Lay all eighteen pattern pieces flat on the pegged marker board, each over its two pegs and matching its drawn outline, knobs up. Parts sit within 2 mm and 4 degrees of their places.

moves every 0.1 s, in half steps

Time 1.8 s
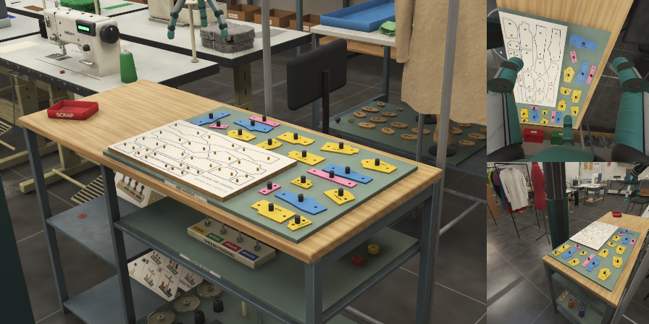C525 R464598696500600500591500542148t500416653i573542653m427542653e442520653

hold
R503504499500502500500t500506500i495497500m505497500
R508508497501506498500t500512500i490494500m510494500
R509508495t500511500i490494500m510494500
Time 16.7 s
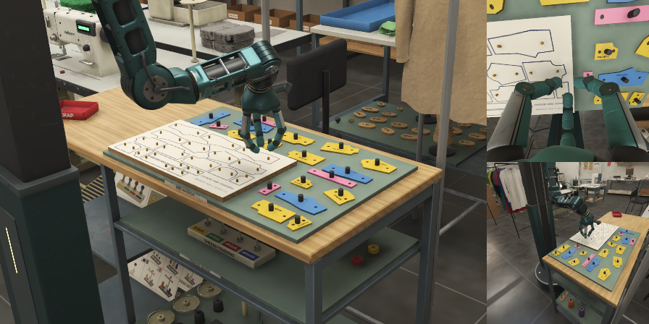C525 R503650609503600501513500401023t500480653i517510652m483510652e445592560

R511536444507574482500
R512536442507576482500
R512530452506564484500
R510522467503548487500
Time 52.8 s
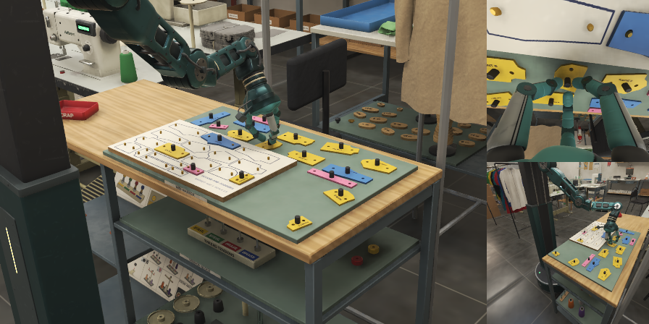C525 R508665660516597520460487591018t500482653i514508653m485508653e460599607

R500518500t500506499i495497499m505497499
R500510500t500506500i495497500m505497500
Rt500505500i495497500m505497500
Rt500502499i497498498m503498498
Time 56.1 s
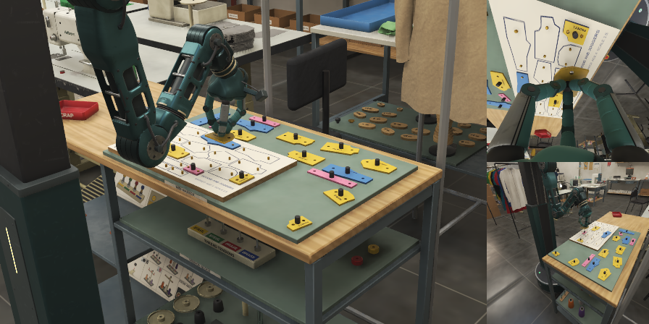C525 R479641614482598510414490450007t500488652i510506652m490506652e440625563

R500540500e500540500
R500550500e497544497
R500554500e495544496
R500548500e497544497
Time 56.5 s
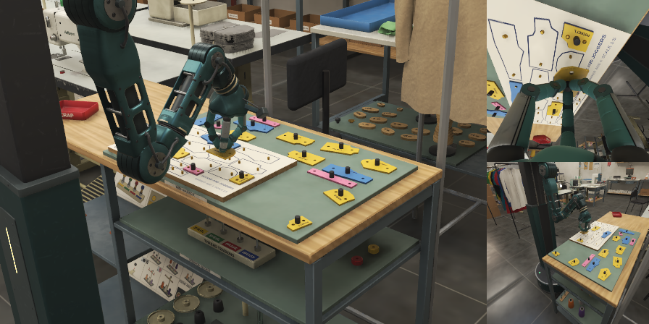C525 R479652614482598510414489450007t500488652i510506652m490506652e439634562

R500544500e500542500
R500536500e503542503
R500524500e506536508
hold
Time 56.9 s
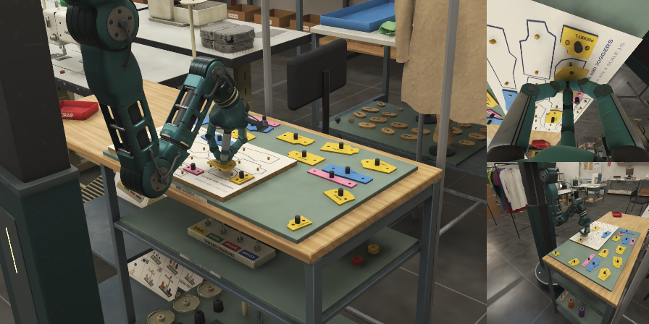C525 R479658614482598510414490450007t500488652i510506652m490506652e440643562

hold
hold
hold
R500500500
R500502500
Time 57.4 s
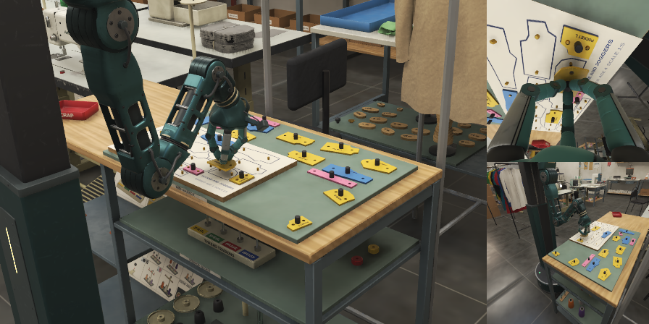C525 R479658614482598510414490450007t500488652i510506652m490506652e440643563

R500508500498498499500
R500512500497496497500i489492493m510493494
R501516498i489492493m510493494
R501518498i489492493m510493494
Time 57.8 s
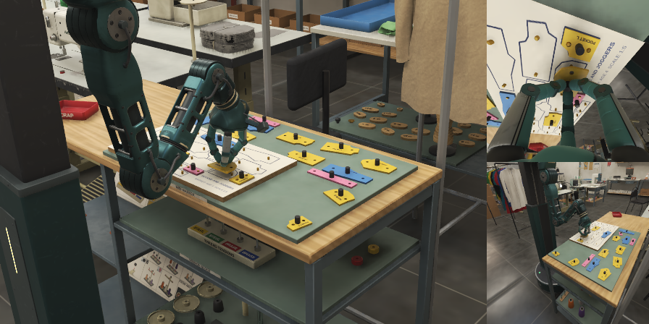C525 R479660614483598509415490448007t500488652i510506652m490506652e439643562

R500518500i489492493m510493494
R500514500t500505498i494496497m506496497
R500512500t500501500i499500500m501500500
R500508500t500499500i501500500m499500500
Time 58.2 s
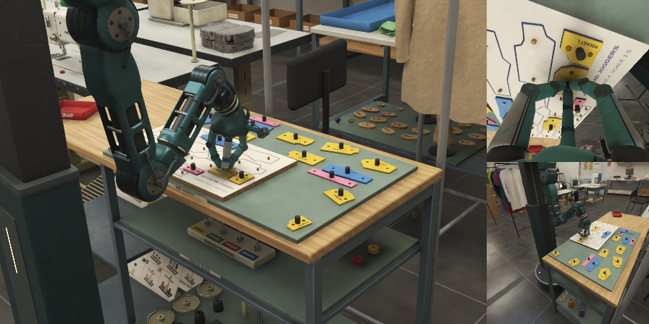C525 R479663614483598509415490448008t500487652i511506652m489506652e438643560

R500504500t500499499i501501499m499501499
R500502500498500499500t500498499i502501499m499501499
Rt500498500m498501500
Rt500498500
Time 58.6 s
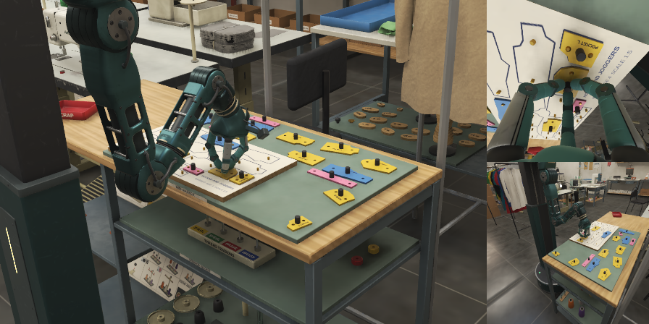C525 R479664614484598508415490449012t500486651i512507652m487507652e438643560

R500498500t500498501
R500494500t500497501
R500488500t500496501i504502501m497502500
R500482500m496502500
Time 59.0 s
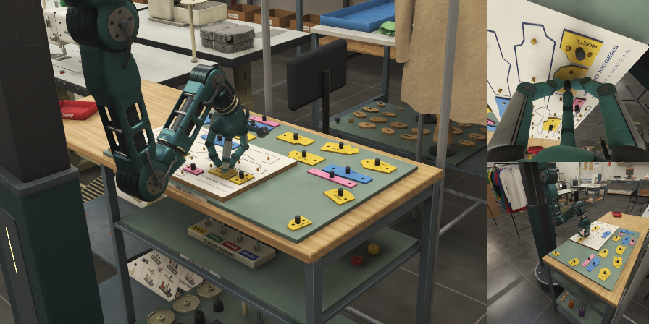C525 R479663614484598508415490449016t500483652i514508652m486508652e438643560

R506478500500504500500
R517478499500512500500t500499500i502501500
R543482499498530499500t500499500
R582488496495556496500
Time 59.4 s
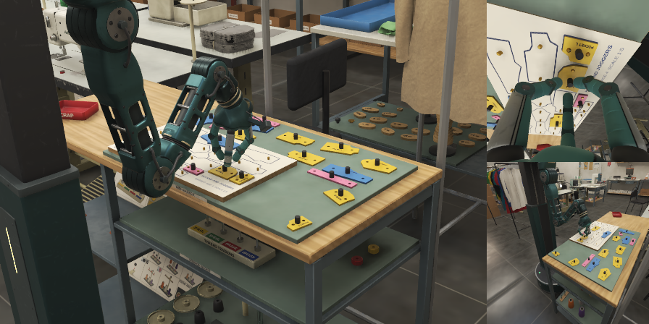C525 R483658614485598510410490458023t500480652i517510652m483510652e442643564

R612494495494574492500
R622498496494584492500
R624500495492586494500
R626500494492586494500
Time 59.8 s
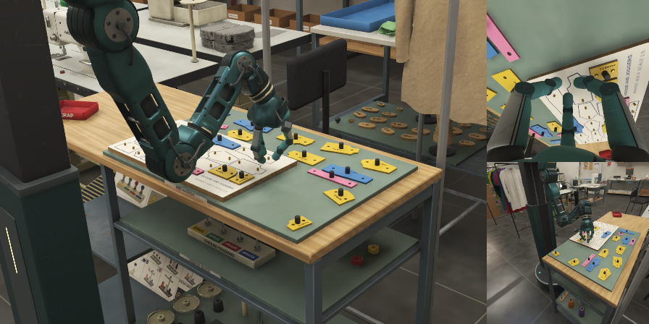C525 R508658613495599511402493516023t500480652i517510652m483510652e454638574

R624500495492586491500
R623500497492584491500
R616498496494580492500
R605498497494572492500
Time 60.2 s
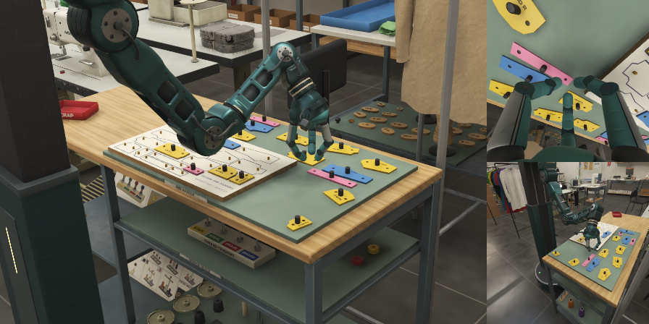C525 R535657611505600506429500570023t500480652i517510652m483510652e472627584

R589502497495562493500
R571504497497550495500
R551506499497536495500
R534506500497524497500
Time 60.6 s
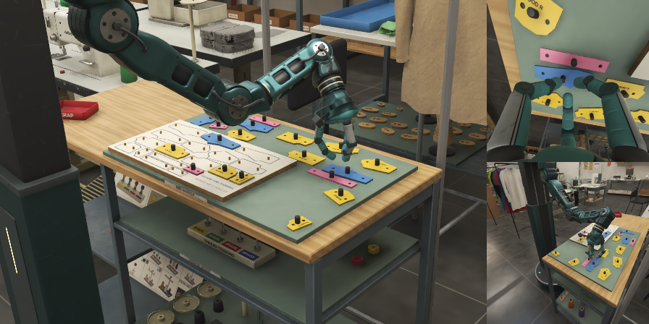C525 R551658611510600499460504592023t500480652i517510652m483510652e485613590

R520506498498514499500
R510502501
R503502500501502498500
hold
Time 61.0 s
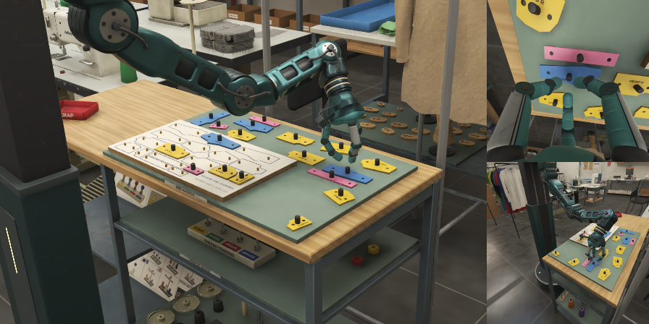C525 R554659610510599498467505594023t500480652i517510652m483510652e488609591

R500500500500500500500
hold
hold
hold
R498506499
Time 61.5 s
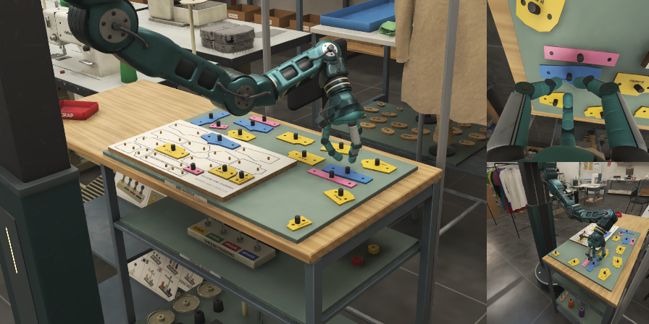C525 R554659610510599498467505594023t500480652i517510652m483510652e488609591

R498514499
R500522500
R500526500t500503500i498499500m502499500
R500526500t500505500i496498500m504498500
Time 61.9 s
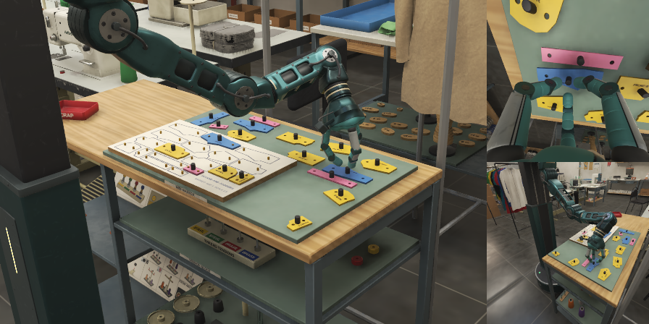C525 R554663610510599498467505594022t500481652i517510652m483510652e487610591

R498524499
R500516500t500505500i496498500m504498500
R500510500t500505500i496498500m504498500
R500504500t500505500i496498500m504498500
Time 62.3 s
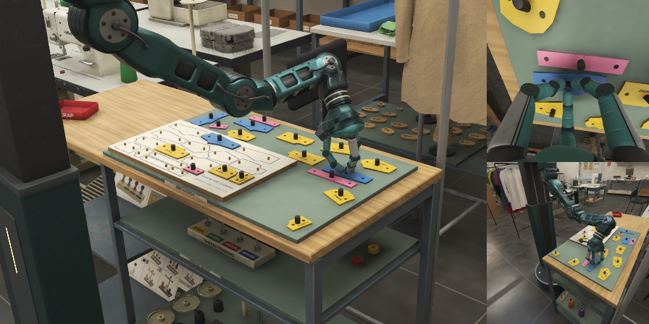C525 R554667610510599498467505594011t500487653i512507652m488507652e487610591

Rt500500499i496497500m504498500
Rt500503499i497498499m503498499
Rt500508496i491495494m509495494
Rt500514494i485491490m515491490
Rt500514492i483490488m517490488
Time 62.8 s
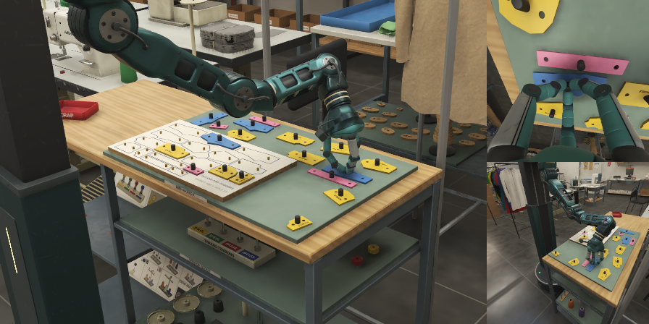C525 R554667610510599498467505594007t500489652i510506652m489506652e487610591

R500496500i484491489m517490489
R500492500t500509495i489494493m512493493
R500484500i489494494
R500476500
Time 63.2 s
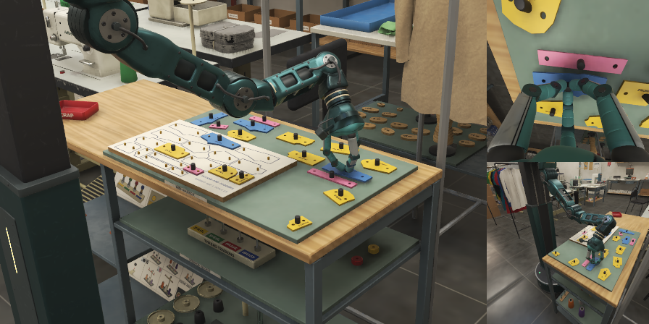C525 R554665610510599498467505594007t500489652i510506652m489506652e487610591

R500470503501502498500
R502464507504504495500
R509460526519518487500
R517458554540540474500
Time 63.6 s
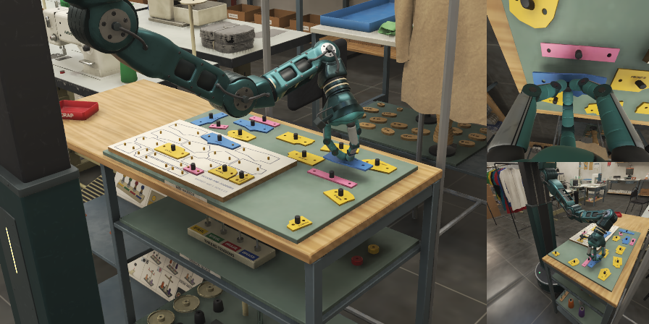C525 R555658613515599504473501596007t500489652i510506652m489506652e487610591

R520462569557556467500
R518470568561562468500
R516474558560566472500i488493493m512492493
R514474549559568479500
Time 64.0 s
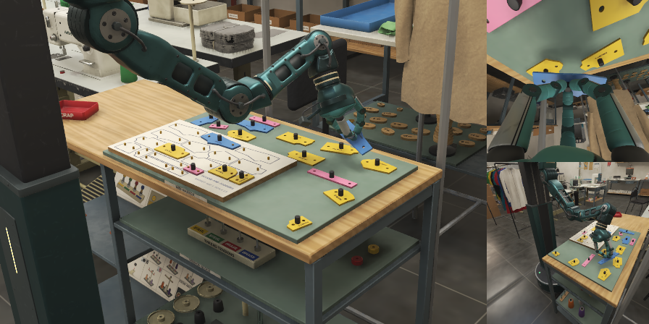C525 R559651628545584530512461592007t500489652i510506652m489506652e484614590

R507474538558570487500
R501476527556570492500
R493478518554570498500
R485484511551572504500
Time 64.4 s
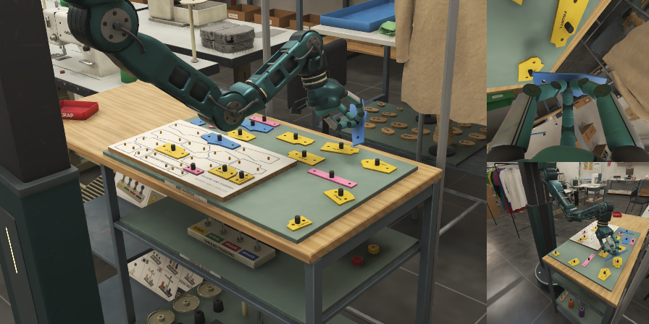C525 R560645634567567531547429552007t500489652i510506652m489506652e480618589

R478488505549572510500t500511494i486492491m514491491
R469494500545570518500t500512494i485491490m516490490
R459500499543570523500t500513493i484491489m517490489
R450506497541568526500i484491490
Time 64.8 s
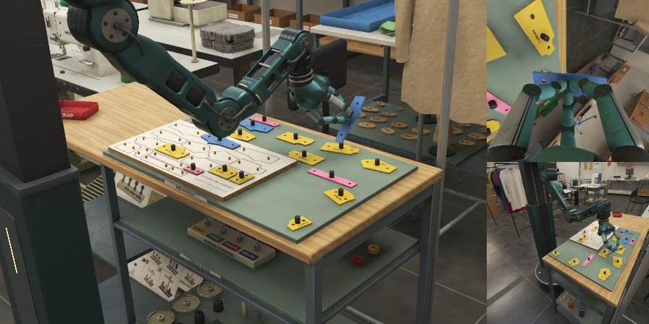C525 R554643635573567516568427495006t500489652i510506652m489506652e477621588

R440510499538566532500
R431510502533566538500
R419514502529564543500
R411516503527562549500
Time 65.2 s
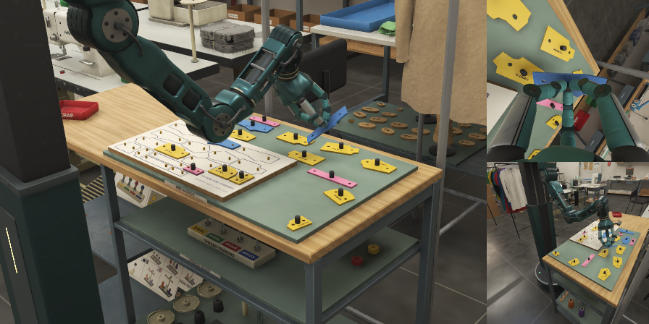C525 R539646635557582503569454445006t500489652i510506652m489506652e474624587

R400520507523560553500
R390524509519558558500
R389528511513552558500
R394530510510544556500
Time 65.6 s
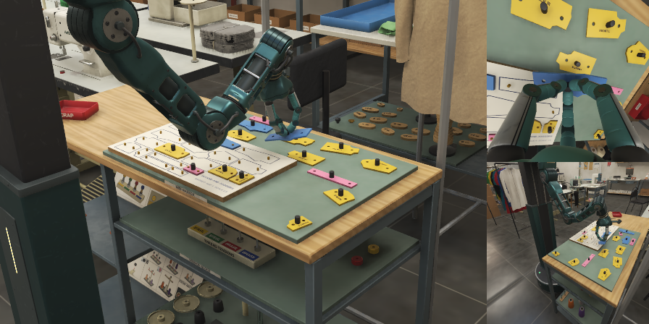C525 R515652637520598499551489415006t500489652i510506652m489506652e469627585

R414528509505534546500
R438526505503524534500
R462522502500514521500t500511494i487492492m514491491
R480512502501506511500t500509496i490494494m511492493
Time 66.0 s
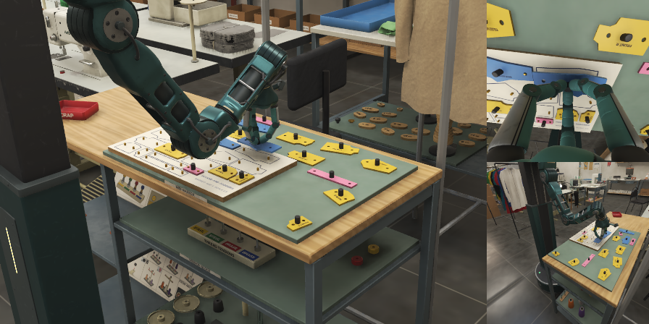C525 R500657638493600501534503406006t500489652i510506652m489506652e465631583

R492504501m511492493
Rm511492493
Rm511492493
Rm511492493
Rm511492493
Rm511492493
Rm511492493
Rm511492493
Rm511492493
Rm511491493
Rm511491493
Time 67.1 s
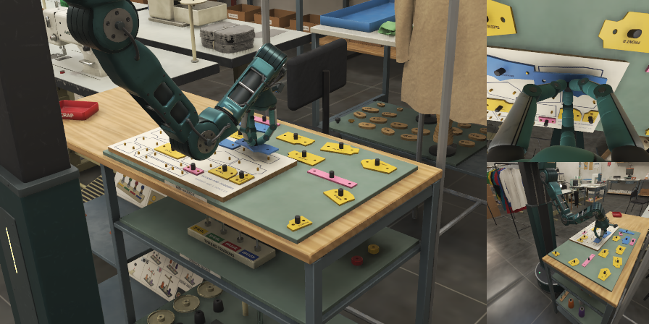C525 R498658639491600501534504406007t500489652i510506652m489506652e465631582

R500504500502500501500m511491493
R503508500503498503500m511491493
R503512500m511491493
R503516500500498503500m511491493
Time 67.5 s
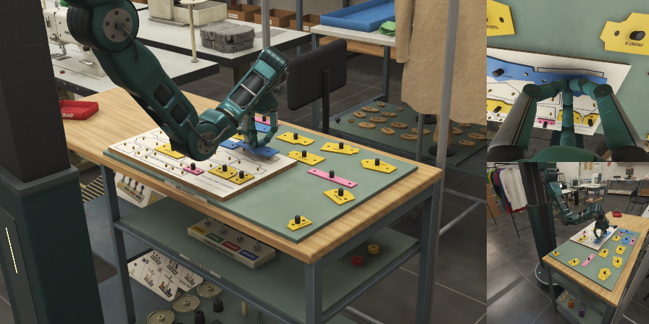C525 R499660639490599502535506406007t500489652i510506652m489506652e465631582

R501518498m511491493
R500516500m511491492
R500514500t500505498i495497498m506495497
R500512500t500501500i499500500m500500501
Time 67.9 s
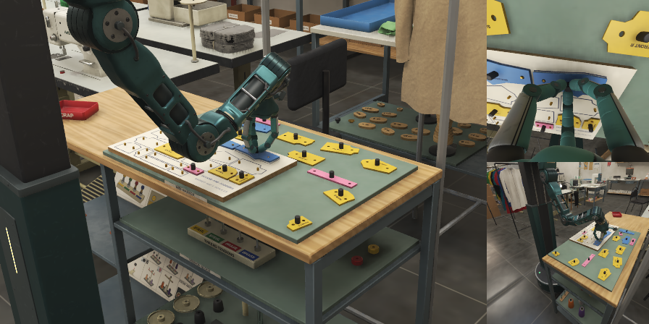C525 R499663639489599502535506407008t500489653i510506652m489506652e465631581

R500508500t500499500i501500500m499500500
Rt500498499i501501499m499501499
Rt500498499i502501499m499501499
Rt500497500i502501500m498501500
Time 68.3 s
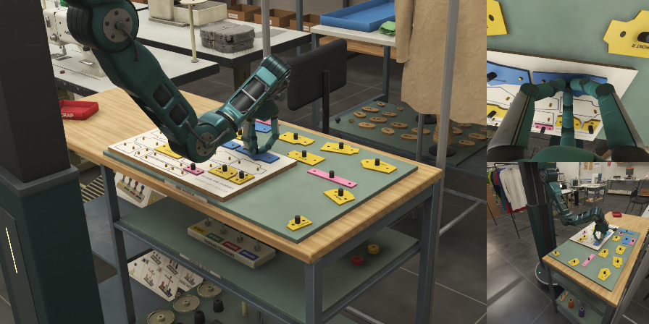C525 R499664639489599502535506407012t500486652i512507651m487508652e465632581

Ri502501500m498501500
R500498500t500498500
R500492500
R500486500t500496500i504502500m497502500
R500480500
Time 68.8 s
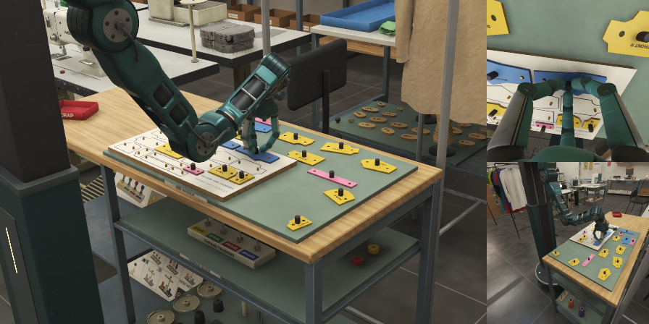C525 R499663639489599502535506407017t500483652i514508652m485509652e465631581

R506478500i503502501
R518480500501498498500
R545484499500496494500t500499500
R581490498498496493500
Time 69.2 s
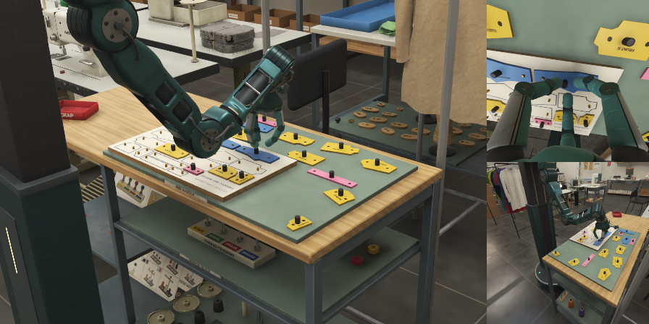C525 R503658638491600502537505407023t500480652i517510652m483510652e468629583

R601494499498494490500
R601500499499494489500
R584504500498494490500
R561506499498496493500
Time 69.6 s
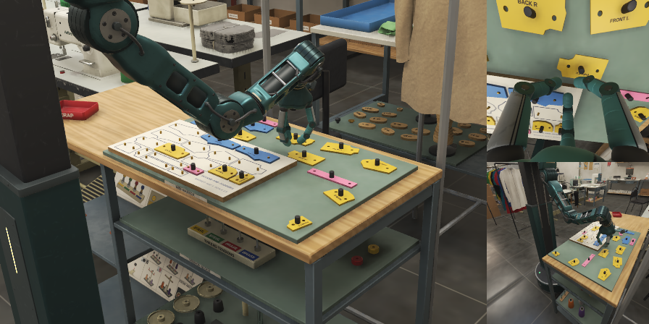C525 R524658638497600500541501409024t500480652i517510652m483510652e480620586

R538504498500498494500
R520502498
R508500499
hold
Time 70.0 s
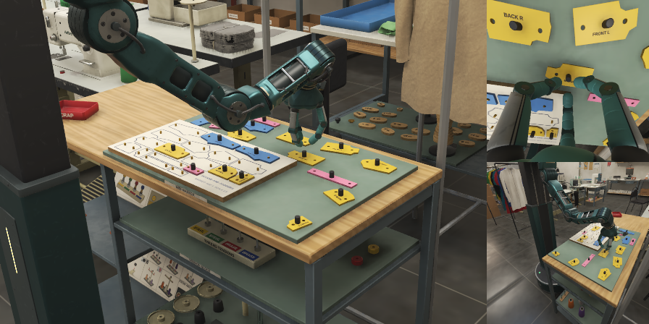C525 R530659638500600500542500409024t500480652i517510652m483510652e483616587

hold
hold
hold
R500508500
R500514500
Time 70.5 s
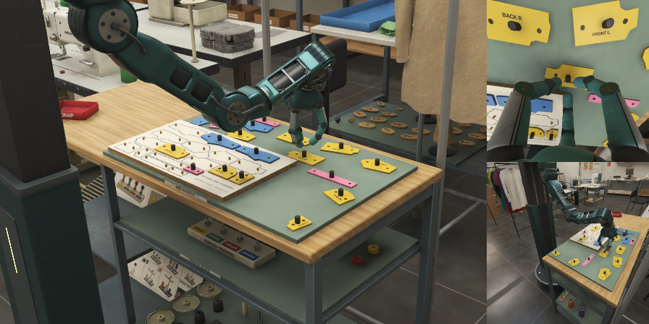C525 R530660638500600500541500409024t500480652i517510652m483510652e483617587

R500522500
R500526500t500502500i498499500m502499500
R500526500t500505500i496497500m504498500
R500524500501498498500
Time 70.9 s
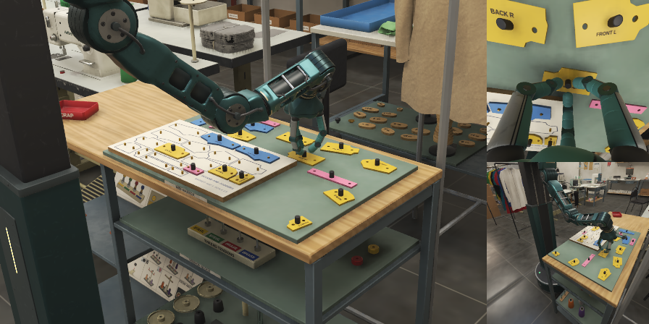C525 R530665638500600500542500409018t500483652i515509653m485509652e483617586

R500518500t500505500i495497500m504498500
R500510500t500505500i495497500m504498500
Rt500505500i495497500m504498500
Rt500505500i495497500m504498500
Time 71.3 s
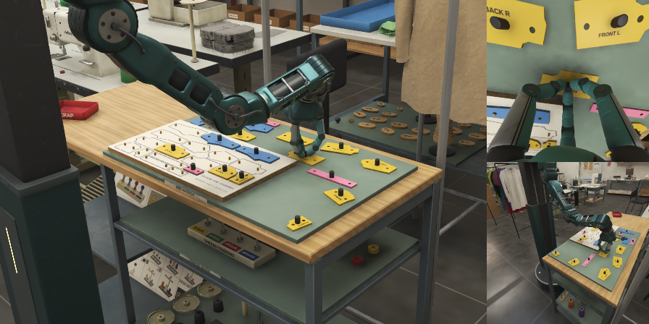C525 R530667638500600500542500409009t500488653i511506653m488507653e482618586

Rt500503498i495497497m504498498
R500502500t500508495i489494492m510494493
Rt500513492i483490488m517490489
R500494500i483490488m517490489
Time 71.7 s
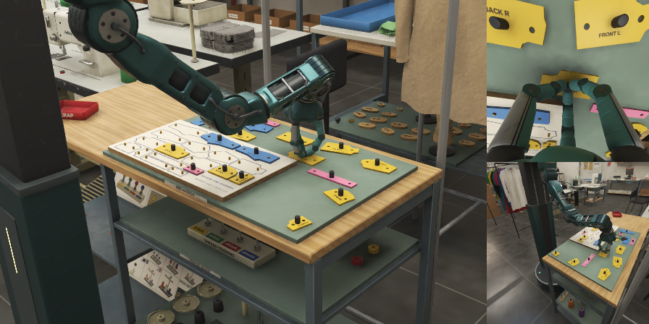C525 R530667638500600500542500409006t500489652i510506652m489506652e482618586

R500486500
R500478500
R499474502
R492468504i483491489
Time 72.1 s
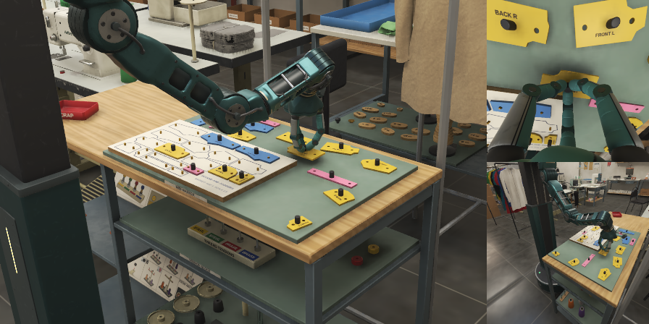C525 R530663638500600501542500409006t500489652i509505652m489506652e483618586

R478466508
R438468518
R395474531
R370484539
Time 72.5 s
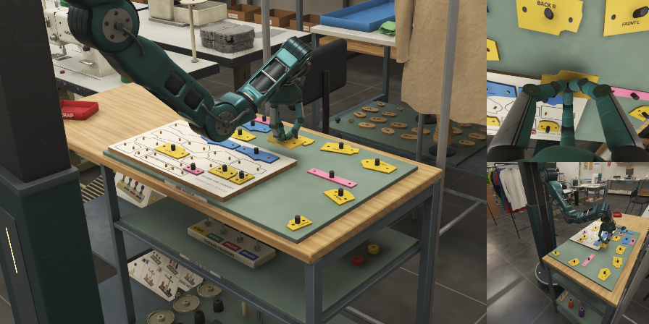C525 R514656643501600501542500409006t500489652i509505652m489506652e475622587

R364494540
R364500540
R366502541
R366500541
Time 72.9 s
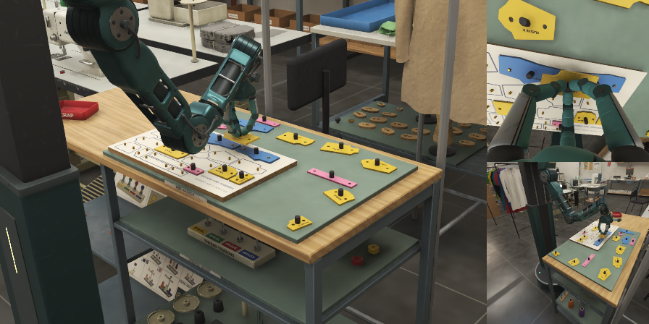C525 R484656652501600500542500409006t500489652i509505652m489506652e459630589

R364500540
R364500540
R364500540
R367500539
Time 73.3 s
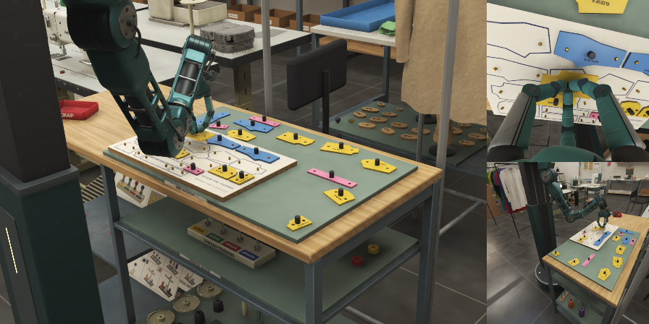C525 R455656660501600500542500409006t500489652i509505652m489506652e446633591

R370500539
R378502536
R392504532
R420508524
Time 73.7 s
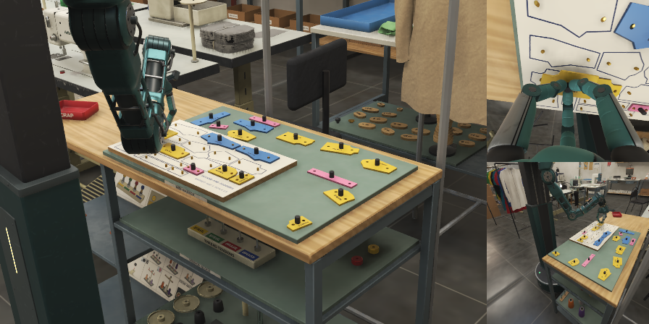C525 R430657668501600500542500409006t500489652i509505652m489506652e434633595

R445510519
R470508511
R486504504
hold
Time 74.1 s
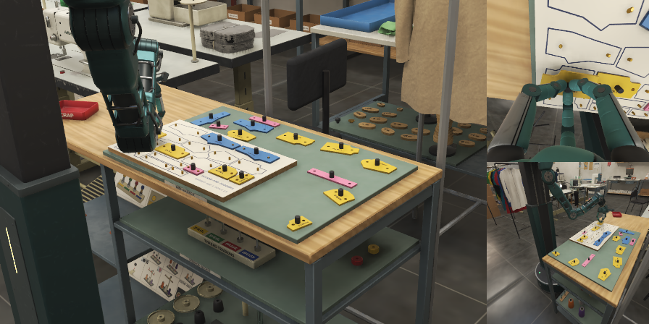C525 R424658670501600500542500409006t500489652i509505652m489506652e431632596

hold
hold
R500500500
hold
Ri484491490
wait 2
R501504498499500502500
R501510498500502503500
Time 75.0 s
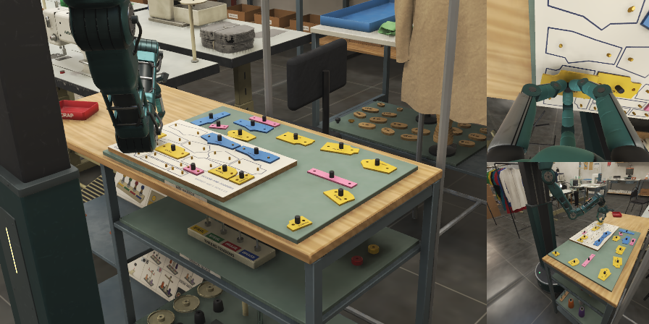C525 R424659670500600500542500409006t500489652i509505652m489506652e431632596

R503514500500502503500
R502514501
R500514500
R500516500t500509495i488493493m513492492
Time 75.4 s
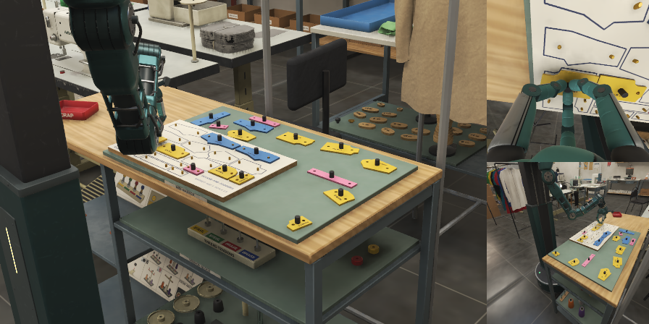C525 R424662670499600500541501409006t500489652i509505652m489506652e431633594

R500514500t500503499i496498498m505497498
R501510498t500499500i501500500m499500500
Rt500499500m499501500
Rt500498499i501501499m499501499
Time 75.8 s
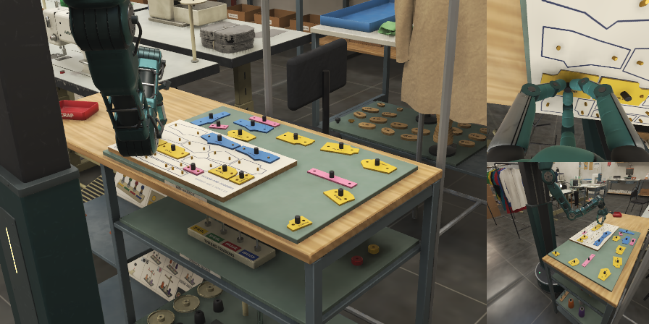C525 R424664670499600500541501409010t500487652i511506652m488507652e431633594

Rt500498500i502501500m498501500
Rt500498500i502501500m498501500
hold
R500496500t500498500i502501500
R500490500t500497500i503502500m498501500
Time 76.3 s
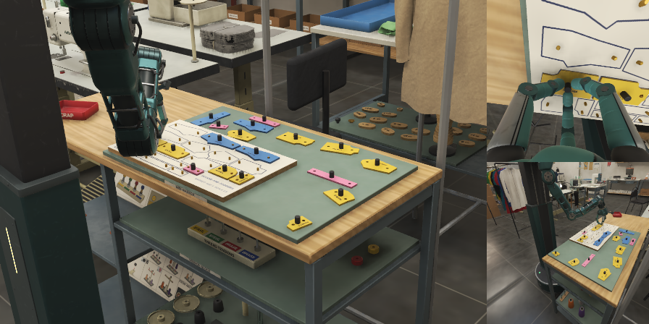C525 R424663670499600500541501409016t500484652i514508652m486508652e431633594

R500482500t500495500i504502500m497502500
R502478501
R509480511502502501500i502501500
R521482525504506501500
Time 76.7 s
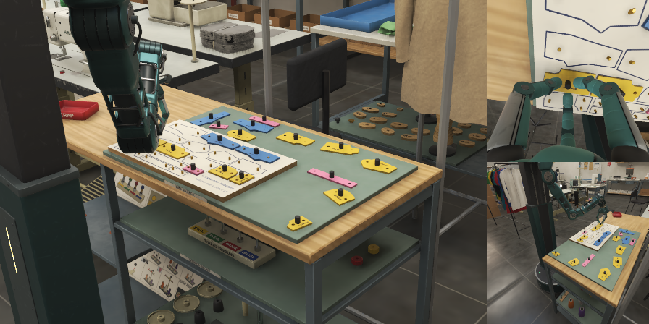C525 R426659671498600501540502409023t500480652i517510652m483510652e432632595

R547486553510514501500
R573492580516522503500
R587496595519526506500
R588498598520526504500
